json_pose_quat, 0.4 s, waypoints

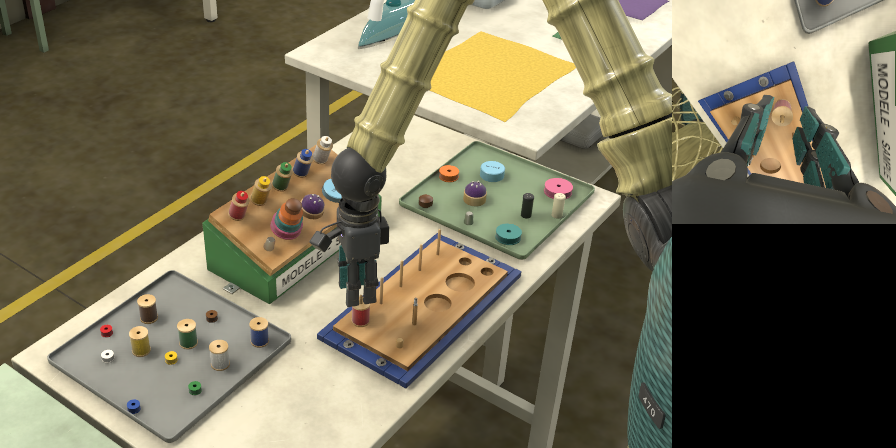R 474 -475 103, 0 0 -100, 2 -100 0, 38. Base. Camera 794 785 1204, -18 -78 -60, -98 22 0
{"arm": {"position": [0.474, -0.475, 0.103], "rotation": [0.001, 1.000, 0.008, -0.001], "gripper": 0.038}, "base": [0.000, 0.000, 0.000]}

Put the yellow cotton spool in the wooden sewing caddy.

{"arm": {"position": [0.582, -0.483, 0.117], "rotation": [0.000, 1.000, 0.008, -0.004]}}
